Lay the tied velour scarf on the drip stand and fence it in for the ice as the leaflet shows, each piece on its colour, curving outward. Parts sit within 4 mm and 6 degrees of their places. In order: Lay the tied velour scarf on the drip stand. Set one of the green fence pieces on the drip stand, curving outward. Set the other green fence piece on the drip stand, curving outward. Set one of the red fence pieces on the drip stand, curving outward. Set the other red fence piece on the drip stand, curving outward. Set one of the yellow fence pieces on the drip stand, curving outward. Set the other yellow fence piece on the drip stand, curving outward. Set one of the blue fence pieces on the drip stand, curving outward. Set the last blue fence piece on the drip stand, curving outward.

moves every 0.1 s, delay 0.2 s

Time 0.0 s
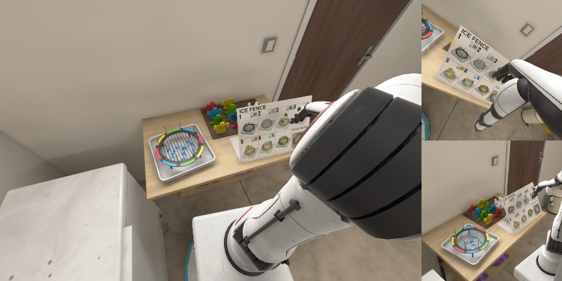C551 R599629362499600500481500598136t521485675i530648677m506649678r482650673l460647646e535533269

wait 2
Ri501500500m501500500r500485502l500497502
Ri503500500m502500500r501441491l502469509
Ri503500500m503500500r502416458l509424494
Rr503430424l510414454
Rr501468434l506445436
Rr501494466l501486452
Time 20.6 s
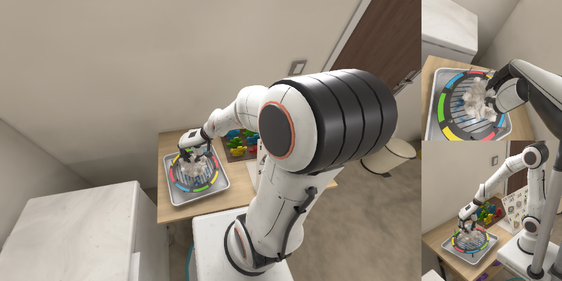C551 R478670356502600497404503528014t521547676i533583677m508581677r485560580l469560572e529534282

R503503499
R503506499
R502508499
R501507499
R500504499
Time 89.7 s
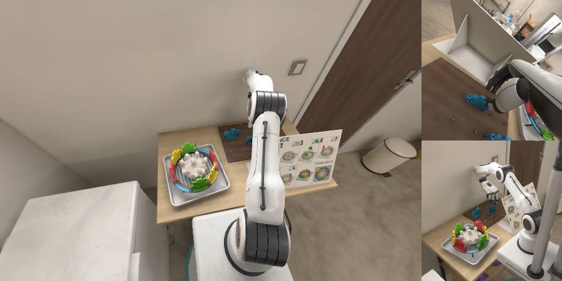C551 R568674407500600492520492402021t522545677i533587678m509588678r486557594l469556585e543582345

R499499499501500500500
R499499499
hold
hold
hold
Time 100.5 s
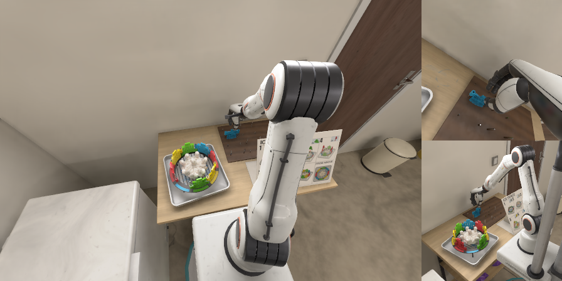C551 R534674419498600505482495598020t521546677i533587678m509588678r486557594l470556585e538543308

R500499499
hold
hold
R500502499
R500506499t500503500i500498500m500497500
R500511499t500506500i500496500m500495500
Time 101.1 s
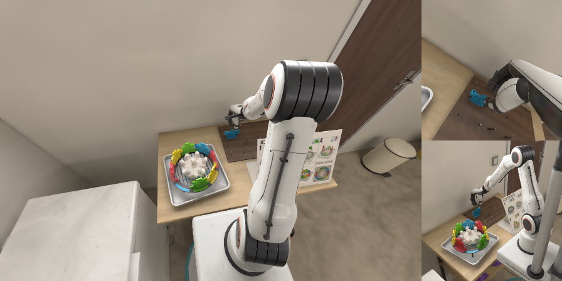C551 R534675419498600505482495598020t521546677i533587678m509588678r486557594l470556585e538543309

R500515498m500495500
R500513498t500505500i500496500m500495500
R501507499t500505500i500496500m500495500
R501502499t500505500i500496500m500495500
R500500499t500505500i500495500m500494500
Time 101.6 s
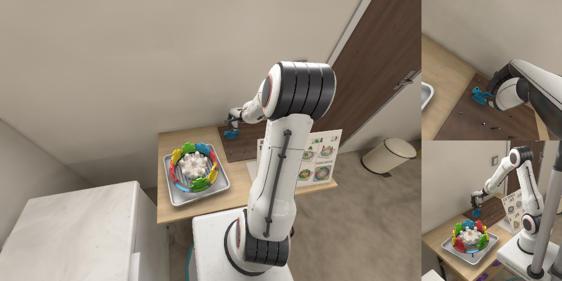C551 R534681418498600505482495598008t521552677i533582678m509581678r486557594l470556585e538546312

Rt500500499i500495500m500500499
R500498499t500504498i500499499m500498498
R500491499t501511496i499498498m500496497r500500497l501500498
R500482500t502517495i499497498m499492497r500500496l501501496
R500471500t502517495i499494498m499492497r500500496
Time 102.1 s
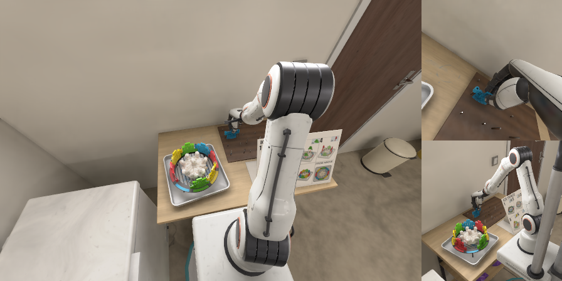C551 R534681418498600505482495598004t521553677i534579678m509579678r486557594l470556584e538545312

R500465500i499493498r500500496l501501496
R500467499t501515495r500500496l501501497
R499475497m500492496r500500496l501501497
R493482492500500501500r500501496l500501497
R485485486
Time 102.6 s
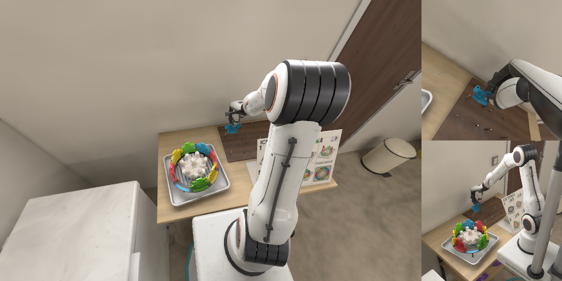C551 R534666419498600505482494598002t521556676i534580678m509579678r486557587l470557578e537540302

R475485478500501500500r500501496l500501497
R469484471500502500500
R469484470500503500500r499501497l500501497
R473485473500503500500
R475486476499502500500r499502498
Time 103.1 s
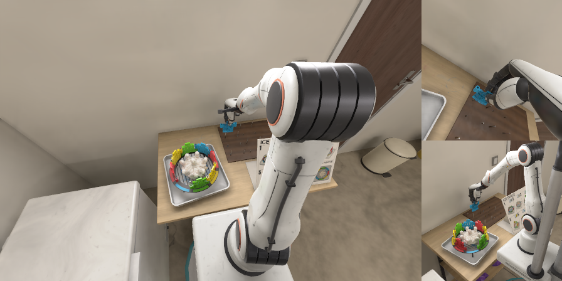C551 R523658408498600506484494599002t522556676i534579678m509578678r486558582l470559574e533535287

R478485477499502500500
R479484478499503501500
R480483479499503501500i498492497r500502499
R481484479499503500500
R480486477499503500500
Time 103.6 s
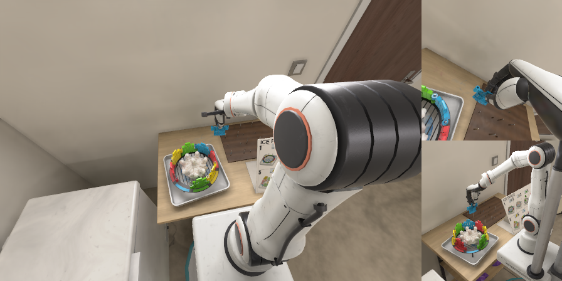C551 R511650396498600507490493599002t522556676i534579678m509578678r486560580l469559573e532533272

R478488475499503500500
R474492469498505500500
R471495464498507500500
R467497456499509500500
R465499452499510500500
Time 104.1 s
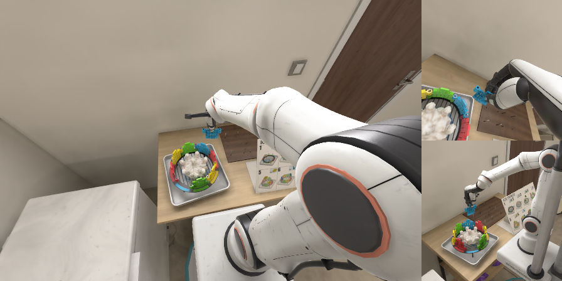C551 R499644381499600506499494600002t521556676i533579678m509578678r486561580l469559572e537533258

R466500450499511500500
R468501452498511500500
R470502451498512500500
R471502451497513500500
R473502451497513500500
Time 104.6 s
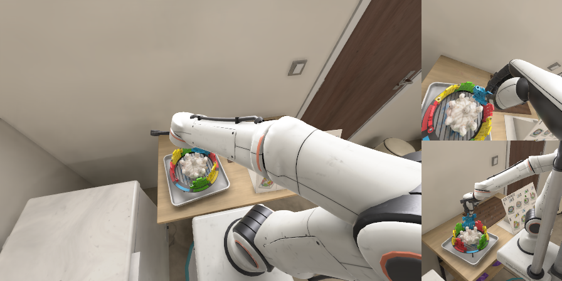C551 R482643357501600509520491598002t521556676i533579678m509578678r486561580l469559572e547534256

R476504454496512500500
R481507461496510500500
R487511472496508500500
R493512483497505500500
R498509493
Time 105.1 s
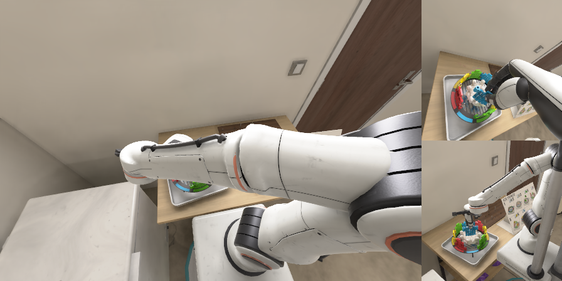C551 R469645332503600509543491590002t521556676i533579678m509578678r486561580l469559572e542533264

R500505498
R501502499498500500500
hold
R501500500
hold
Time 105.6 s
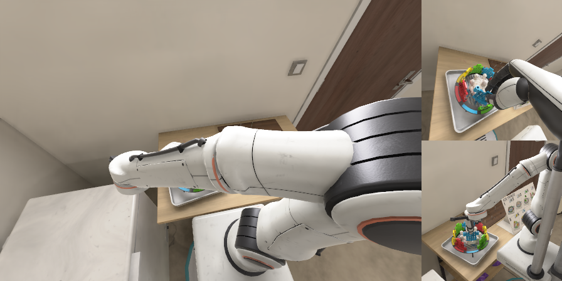C551 R468648330503600507544493589002t521556676i533579678m509578678r486561580l469559572e539533265

hold
hold
hold
R502500501
R503500501
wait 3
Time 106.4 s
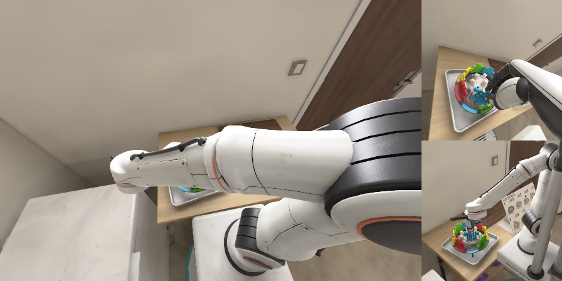C551 R468648331503600506544493589002t521556676i533579678m509578678r486561580l469559572e539533265

R500501500500499500500
R500503500500498499500
R500508500500497499500
R499514500500497499500
R500518500
R501519500
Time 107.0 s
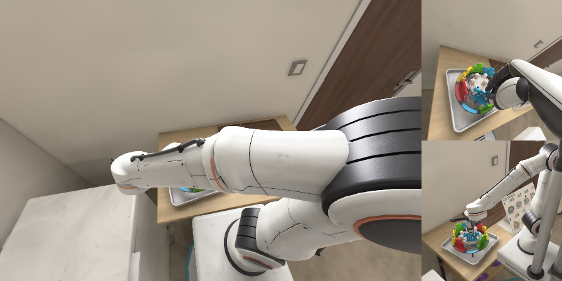C551 R468650331504600506541493591002t521556676i533579678m509578678r486561580l469559572e537533266

R501517499
R501514499
R501513500
R501513500
R501517500
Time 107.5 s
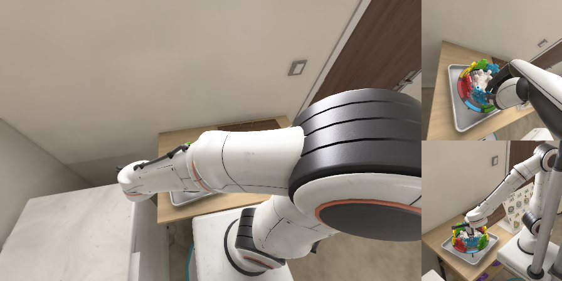C551 R468660330505600506540492591002t521556676i533579678m509578678r486561580l469559572e530533268

R501519500
R501515500
R501508500
hold
hold
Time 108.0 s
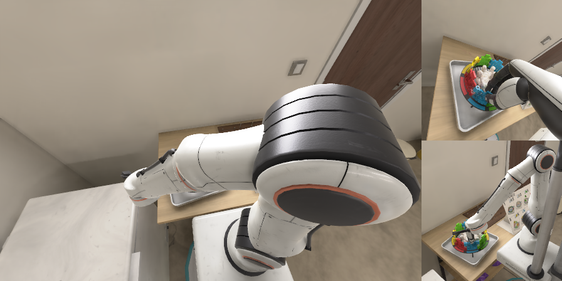C551 R468668330505600506540492591002t521556676i533579678m509578678r486561580l469559572e524533270

R501499500499500501500
hold
R502499500500500500500
hold
R501500500
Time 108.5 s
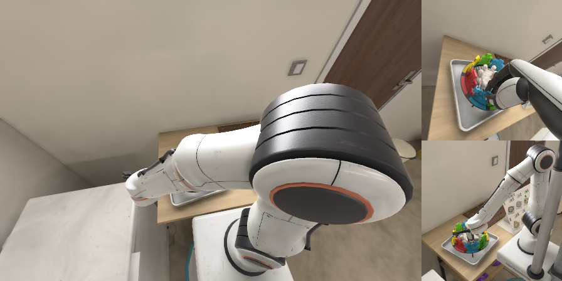C551 R468669330504600506540493591002t521556676i533579678m509578678r486561580l469559572e524533270

hold
R501501501
R501502500
R501502500
hold
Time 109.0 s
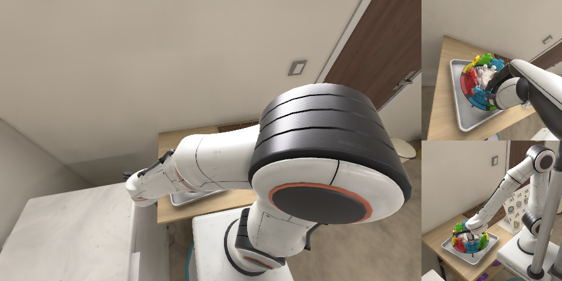C551 R468669331504600506540493591002t521556676i533579678m509578678r486561580l469559572e524533271

Rt501514495m499493497
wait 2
R501502500t501507498i500496499m500496499
R501503500t501500500i500501500m501500500
R501502500t500499500m500501500
Rt500499500i500502500m500502500
R501499500t500498500i500502500m500502500
R501496500t500498500i500503500m500503500
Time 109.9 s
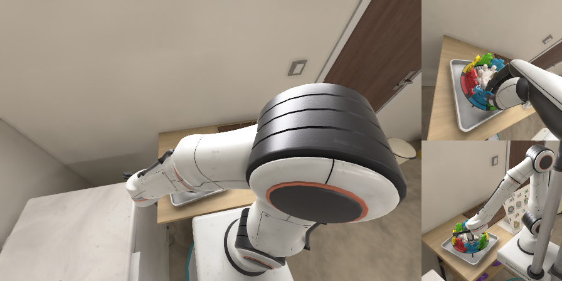C551 R468670331504600506540493591005t522554677i533581678m509580678r486561580l469559572e523533271

R501490500t500492500i500507500m500507500r500497504l501498503
R501482500i500505500r500496505l501496505
R501468500r500497509l501497507
R499456498r500500506l500499504
R492450491r500500504l500500503
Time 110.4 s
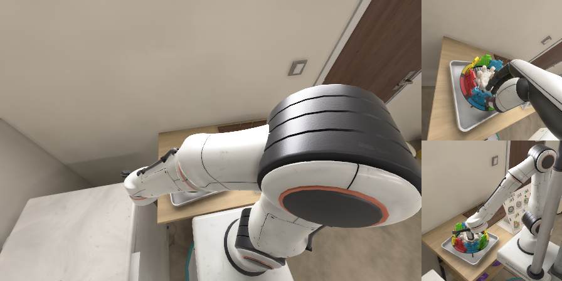C551 R468664330504600506540493591020t521546677i533587678m509587678r486558584l470556576e530533268

R484452483r500500503l500500502
R476463475r500500503l501500502
R473476472r500500503l501500502
R478489478r500500503l501500503
R486497486
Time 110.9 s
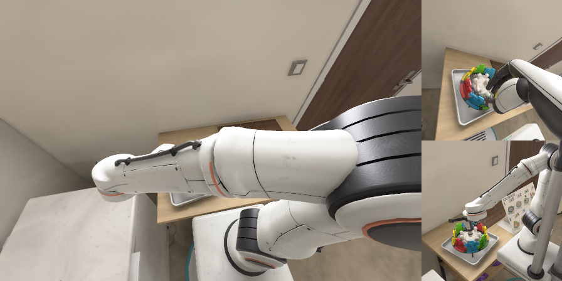C551 R460641322504600507540492591021t521545677i533587678m509588678r486557591l470556582e537533266

R494501493l500500502
R498500497
hold
hold
hold
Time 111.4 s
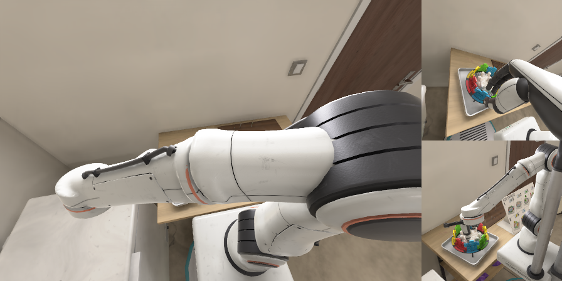C551 R454639316505600506540493591021t521545677i533587678m509588678r486557594l470556584e534533267

hold
hold
hold
hold
hold
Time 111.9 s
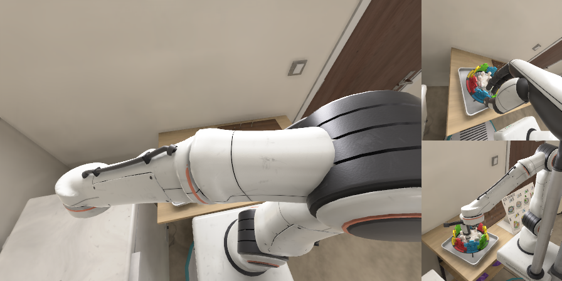C551 R454639316504600506540493591021t521545677i533587678m509588678r486557594l470556585e534533267

hold
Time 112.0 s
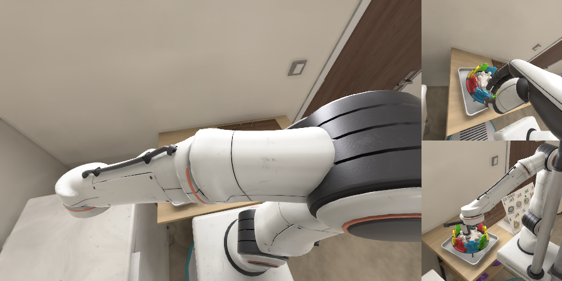C551 R454639316504600506540493591021t521545677i533587678m509588678r486557594l470556585e534533267

hold
hold
hold
hold
hold
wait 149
done
